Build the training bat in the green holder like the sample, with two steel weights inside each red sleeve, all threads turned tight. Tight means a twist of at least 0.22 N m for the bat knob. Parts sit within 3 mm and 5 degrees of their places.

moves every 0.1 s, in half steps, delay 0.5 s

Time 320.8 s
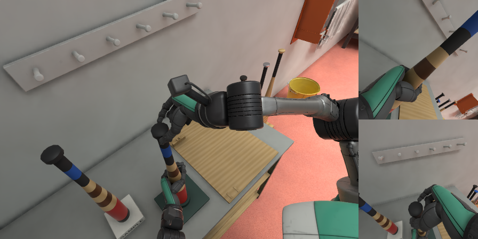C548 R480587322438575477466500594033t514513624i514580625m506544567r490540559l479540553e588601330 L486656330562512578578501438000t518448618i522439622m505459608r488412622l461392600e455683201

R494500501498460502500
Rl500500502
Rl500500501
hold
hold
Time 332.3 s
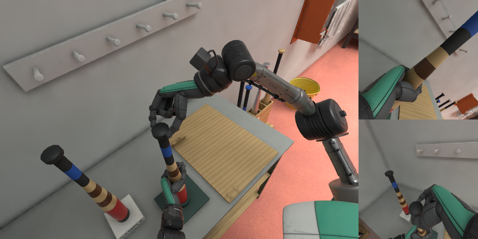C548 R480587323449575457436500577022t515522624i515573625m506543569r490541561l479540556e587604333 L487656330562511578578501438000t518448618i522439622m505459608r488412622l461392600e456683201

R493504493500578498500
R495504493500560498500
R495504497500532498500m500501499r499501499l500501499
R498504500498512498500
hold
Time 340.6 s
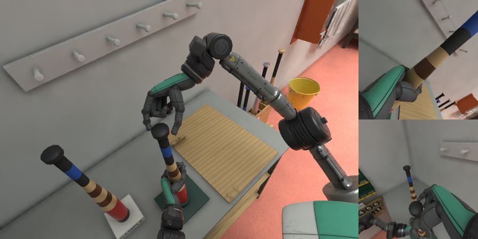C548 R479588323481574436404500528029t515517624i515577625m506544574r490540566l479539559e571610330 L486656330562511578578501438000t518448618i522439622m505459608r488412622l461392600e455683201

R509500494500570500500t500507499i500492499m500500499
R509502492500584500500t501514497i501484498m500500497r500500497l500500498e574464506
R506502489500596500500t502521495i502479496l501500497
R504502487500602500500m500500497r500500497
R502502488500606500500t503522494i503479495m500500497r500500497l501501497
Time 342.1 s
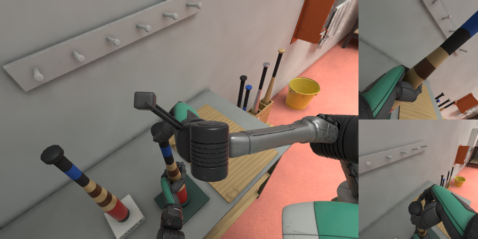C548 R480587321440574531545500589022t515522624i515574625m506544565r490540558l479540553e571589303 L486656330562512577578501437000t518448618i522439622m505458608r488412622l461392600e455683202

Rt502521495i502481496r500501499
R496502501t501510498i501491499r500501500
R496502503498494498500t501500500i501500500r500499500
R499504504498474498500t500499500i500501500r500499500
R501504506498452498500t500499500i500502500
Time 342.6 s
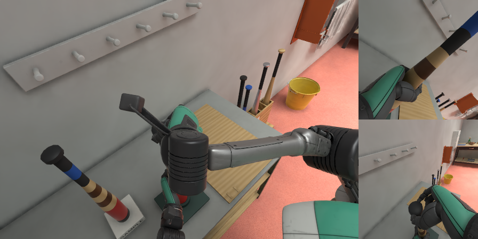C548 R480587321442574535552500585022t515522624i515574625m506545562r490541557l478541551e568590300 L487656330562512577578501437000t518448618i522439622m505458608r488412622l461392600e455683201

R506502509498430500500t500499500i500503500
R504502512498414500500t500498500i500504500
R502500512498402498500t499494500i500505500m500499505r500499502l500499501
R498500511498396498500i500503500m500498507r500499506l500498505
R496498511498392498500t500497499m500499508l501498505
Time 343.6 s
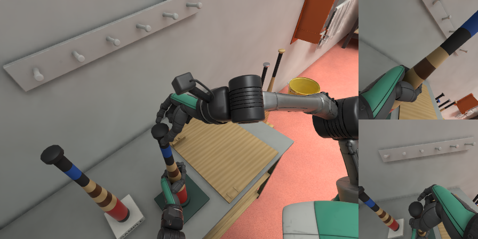C548 R480588322440575472457500590034t514513624i515580625m506543569r490540561l478539555e588601330 L486656330562511578578501438000t518448618i522439622m505459608r488412622l461392600e455683201

R494500501500460500500t500501501
R498500498r500500502l500500502
Rl500500501
hold
hold
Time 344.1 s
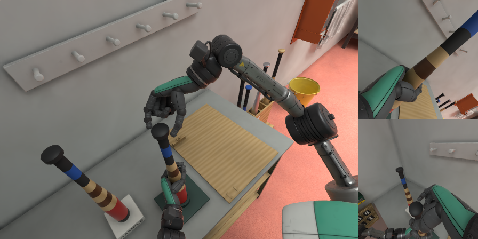C548 R479587323477574437406500534034t515513624i515580625m506543574r490540564l478539558e574610331 L486656330562511578578501438000t518448618i522439622m505459608r488412622l461392600e455683201

hold
hold
Rt500501500i500499500
Rt500505500i500495500
hold
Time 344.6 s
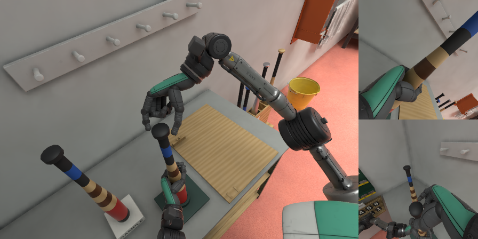C548 R479587323481575436404500528033t515514625i515580625m506543574r490540566l479539559e571610329 L486656330562511578578501438000t518448618i522439622m505459608r488412622l461392600e455683201

Rt500504500i500495500
Rt500504500i500495500
R500500500500506500500t500504500i500501500
R504500499500524500500t500503499i500497500
R506500497500548500500t501511498i502488498m500500498r500501498l500500498
R509500494500570500500t502517496i503480496m500500497r500500497e579482525
R509502490500584500500t502520495i502478495m500500497r500500497l501500497
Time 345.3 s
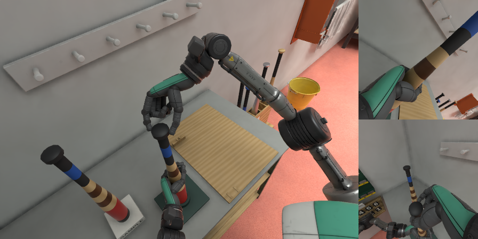C548 R479588323481575436404500528026t515519625i515575625m506543574r490540566l479539559e571610329 L486656330562511578578501438000t518448618i522439622m505459608r488412622l461392600e455683201

R508502488500594500500t502518496i501482496m500500497r500500497
R504502487500602500500t502519495i502480495m500500497r500500497l501501498
R502504488500606500500m500500497r500500497l500500498
R498504488500606500500m500500497r500500497l500500498
R496502488500602500500m500500497r500500497l500500498
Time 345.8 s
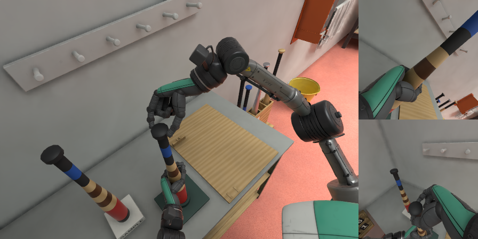C548 R480587323455575451426500568022t515521624i515573625m506544571r490540564l479539557e585607334 L486656330562512578578501438000t518448618i522439622m505459608r488412622l461392600e455683201

R494502491500596498500
R494502491500582498500t503520495m500500497r499501498l500501498
R495502493500568498500
R497502496500540498500
R498502498500516498500m500501499r500501499l500501499
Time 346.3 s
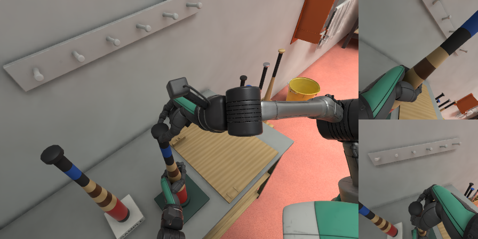C548 R480587322433574504507500600022t514521624i515573625m506544566r491540559l479540554e583591317 L486656330562511578578501438000t518448618i522439622m505458608r488412622l461392600e455683201

hold
hold
Rr500502499
Rt502514498i501488498r500501500
Rt500503500i500497500r500499500
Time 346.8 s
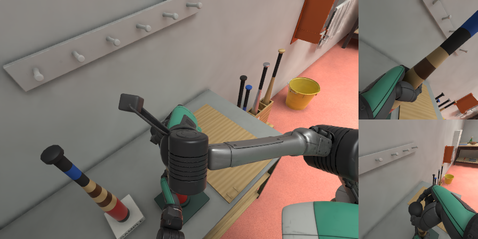C548 R480587321442574535552500586023t514520624i515572625m506544563r490541557l478541552e568589300 L486656330562511578578501437000t518448618i522439622m505458608r488412622l461392600e455683202

R500504502500492500500t500499500i500501500
R501504504500470500500t500499500i500501500
R503502508498446500500t500499500i500502500
R504500512498426498500t499499500i500503500
R504500512498412498500t499496500i500505500m500499503r500499502l500499501
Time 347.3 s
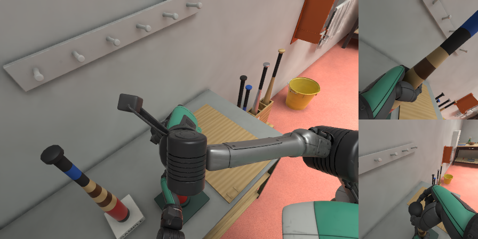C548 R480587321443574535552500586024t514519624i515573625m506545563r490542556l478542551e568590300 L486656330562512578578501437000t518448618i522439622m505458608r488412622l461392600e455683201

R502500510500402500500t500496500m500500506r500499503l501497503
R500498510498396500500i500503500m500500506r500500507l501498505
R496498511498392500500t501499500m500500506r500500506l500499503
R494496511498394500500m500499505r500500503l500500502
R492496512498398502500r500500502l500500502
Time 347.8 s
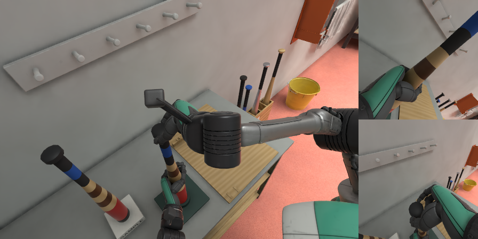C548 R480588322434575504506500600030t514516624i515577625m506544564r490541557l478541551e583591318 L487656330562511578578501438000t518448618i522439622m505459608r488412622l461392600e455683201

R489496508498408502500m500500502r500500502
R489500506498420502500
R490500504500438502500l501500502
R494500501500466502500r500500501
R500498498500488500500
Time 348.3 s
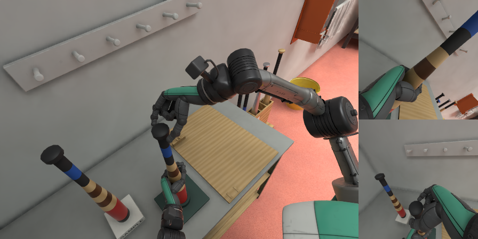C548 R480587323456575450425501567033t515513624i515580625m506543573r490540564l478539556e585607335 L486656330562511578578501438000t518448618i522439622m505459608r488412622l461392600e455683201

R502498500l500500501
hold
hold
hold
hold
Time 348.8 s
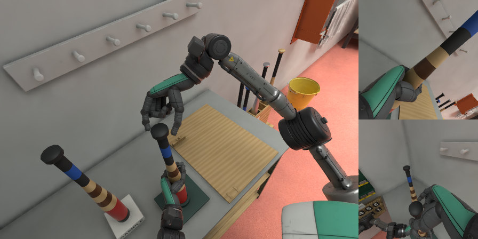C548 R479588323481574436404500528034t515513624i515580625m506544574r490540566l479539559e571610330 L486656330562511578578501438000t518448618i522439622m505459608r488412622l461392600e455683201

Rt500503500i500497500
Rt500505500i500495500
R500500500t500505500i500495500
R500500500500502500500t500504500i500495500
Rt500504500i500501500
R500500500500504500500i500501500
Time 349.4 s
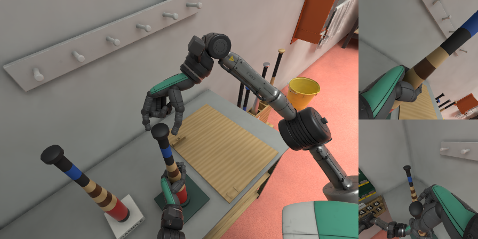C548 R479587323481574436404500528033t515514624i515579625m506544574r490540566l479539560e571610329 L486656330562511578578501438000t518448618i522439622m505459608r488412622l461392600e455683201

R504502497500524500500t500504500
R506502497500548500500t500504500
R510502496502570500500t500505499i501492499
R509500492502584500500t501518496i502479496m500500498r500500498l500501498
R506502489500596500500t503530490i504468490m500500497r500500497l501500497
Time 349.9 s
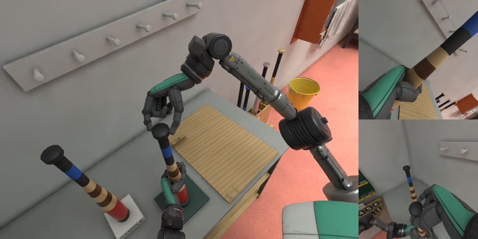C548 R479587323480574436404500530025t515520624i515577626m506544574r490540566l479539560e572610330 L486656330562511578578501438000t518448618i522439622m505459608r488412622l461392600e455683201

R504502487500602500500t504533488i504467488m500500497r500500497l501500497
R502502488500606500500t505535488i505466488m500500497r500500497l501500497
R500502488500606500500m500500497r500500497
R496502488500602500500m500500497r500500497l500500498
R494500491502594500500m500500497r500500497l500500498
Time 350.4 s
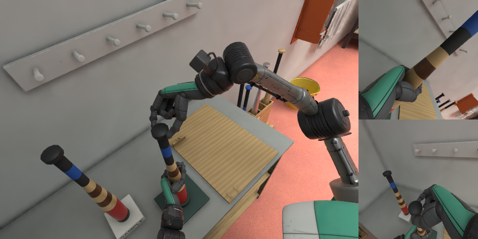C548 R480588323447575459439500579021t514522624i515574625m506544572r490540564l479539558e588605334 L486656330562511578578501438000t518448618i522439622m505458608r488412622l461392600e455683201

R494498491502582500500
R497498494502568500500m500500497r500501497l500501498
R497498496502542500500
R500498500t505535487i497466487m500501498
Rm500501498r499501499l500501499
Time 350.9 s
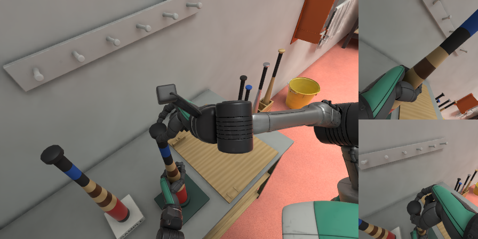C548 R480588322435574514522501597021t516523624i523573626m506544567r491540560l479539554e579590313 L486656330562511578578501437000t518448618i522439622m505458608r488412622l461392600e455683201

hold
R500498502504500497500t505535487i494466486r499501499l500501499
Rt505533488
Rt503517496i495481495
Rt499500500i502500500
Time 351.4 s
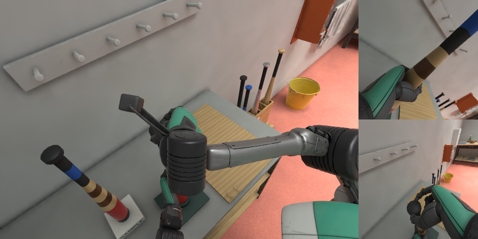C548 R480588321442574534552502585021t517522624i526573626m506545564r490541557l479541552e568590301 L486656330562512577578500437000t518448618i522439622m505458608r488412622l461392600e455682201

R501500504500484498500t500499500i502501500r500500501l500499501
R501500506500460498500i502502500
R504502510498436498500t501500500i502502500e574500577
R504502512498420500500t501498500i501504501m500500501
R502500510498406500500t499494500i495506500m500499506r500500503l500500503
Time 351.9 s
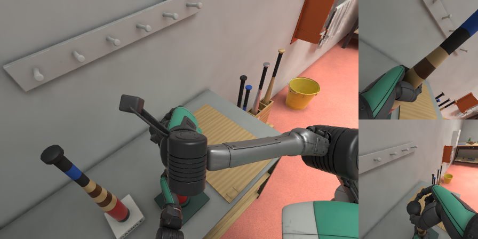C548 R480588321442574535552500585023t517520624i523573626m506545563r490542556l478542551e568590301 L486656330562512577578500437000t518448618i522439622m505458608r488412622l461392600e455682201

R500500510498398498500t498494500r500499504l501499503
R496500511498394498500t498497500i493502499m500500506
R494498511498392500500t499500500i495500500m500500506r500498504l501498503
R492496512498394500500i495500500
R491496510498400502500m500500503r500500502l501499502
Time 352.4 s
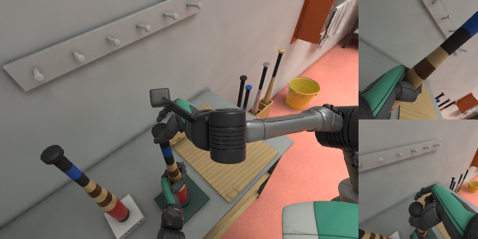C548 R480588322433574500500500600031t517515624i525578627m506544565r490541558l478541553e585593320 L487656330562512578578501438000t518448618i522439622m505458608r488412622l461392600e455683201

R489498508498410502500r500500502l500500502
R491498506498424502500
R492498501500450500500r500500502
R496500499500476500500r500501501l500501501
Rr500501501
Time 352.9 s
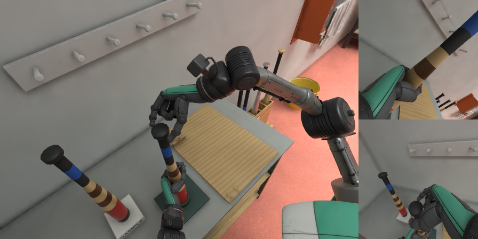C548 R480588323459575448421500562034t515513624i516580626m506544573r490539564l479538557e583608335 L486656330562512578578501438000t518448618i522439622m505458608r488412622l461392600e455683201

R502500502
hold
hold
hold
hold
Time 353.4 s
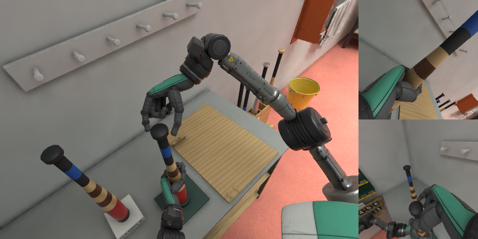C548 R479588323482574436404500528034t515513624i515580626m506544574r490540566l478539559e571610330 L486656330562511578578501438000t518448618i522439622m505458608r488412622l461392600e455683201

hold
Rt500504500i500496500
R498500500t500505500i500495500
Rt500505500i500495500
R498500500500502500500t500504500i500493500
Rt500504500i500499500
R500500500500504500500t500504500
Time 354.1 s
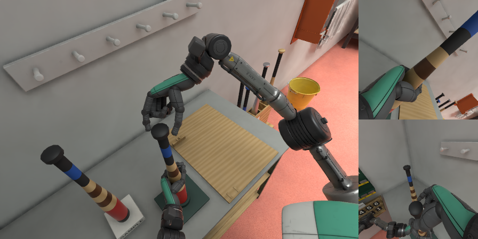C548 R479588323481574436404500528033t515514625i515579626m506544574r490540566l478539559e571610330 L486656330562511578578501438000t518448618i522439622m505458608r488412622l461392600e455683201

R502500498500514500500t500512498i501485497m500500499r500500499l501500499
R504500497500528500500t501524494i503471492m500500497r500500497l501500497
R506500497500542500500t503533489i505462486
R506500497500548500500t504533489m500500497r500500497l501500497
R505502495500546500500t504532490i505466488m500500497r500500497
